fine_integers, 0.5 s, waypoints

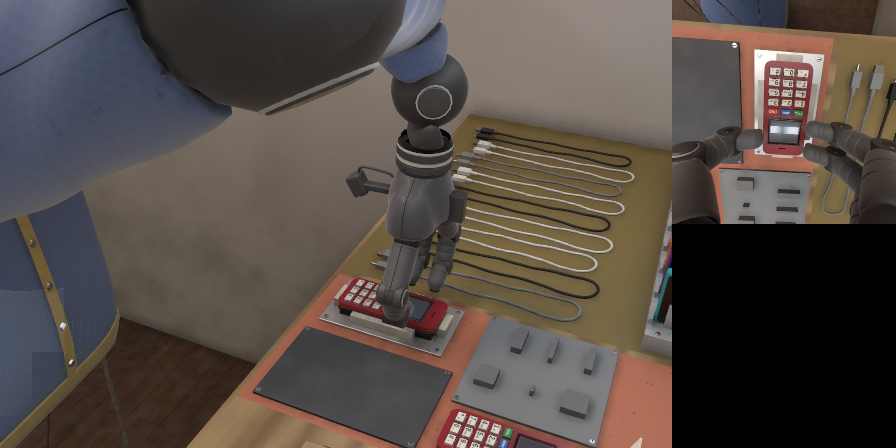R 532 246 32, 0 0 -100, 7 100 0, 46, tips 0 -35 158, 15 34 160, -15 34 160. Camera 709 -463 573, -31 80 -52, 93 37 1
53173,24590,3222,1045,31398,50,4640,0,-3504,15845,1517,3385,16005,-1517,3388,16013

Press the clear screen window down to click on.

52221,24689,6991,1045,31400,52,7965,0,-5185,17640,1517,5054,17819,-1517,5058,17827
